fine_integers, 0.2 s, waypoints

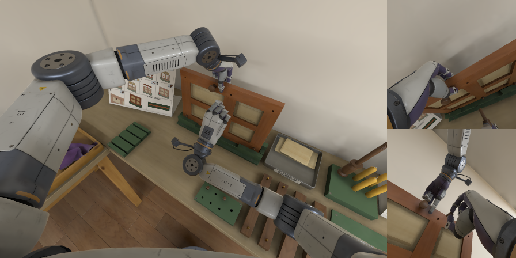R 569 -63 298, 87 -49 0, 0 0 100, 2, tips 18 34 107, 18 57 108, 6 45 63, -10 43 55, -22 42 51. L 667 -71 311, 1 -10 -100, -88 48 -6, 18, tips 15 -35 126, 22 -68 128, 3 -68 129, -10 -40 66, -22 -39 59. Base. Head 4 50. Camera 126 5 697, 64 5 -77, 7 -100 0
56941,-6320,29805,14113,8212,8260,194,1780,3388,10663,1843,5686,10810,649,4478,6278,-1032,4302,5520,-2193,4211,5058,66675,-7112,31145,15778,-26705,1395,1829,1521,-3490,12611,2239,-6815,12827,342,-6823,12942,-960,-4023,6613,-2152,-3923,5924,0,0,0,710,8744

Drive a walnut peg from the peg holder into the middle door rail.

58087,-6995,29797,14155,8219,8190,0,1867,4319,10185,2063,4756,10275,646,4476,6288,-1000,4263,5569,-2140,4209,5085,66692,-7113,31068,15774,-26686,1390,366,1598,-6034,11703,2146,-5607,12564,416,-5486,12497,-962,-3973,6548,-2139,-3928,5924,-13,-5,-4,715,8742
